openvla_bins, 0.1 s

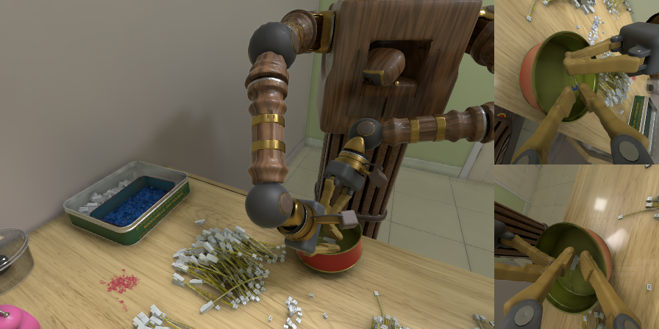R 173 156 511, 67 45 59, -34 89 -30, 8. L 170 117 550, -46 89 -7, -69 -40 -60, 6. Camera 1204, -1 -87 -50

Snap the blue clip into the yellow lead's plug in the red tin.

128 128 128 128 128 127 0 127 131 128 128 128 128 0
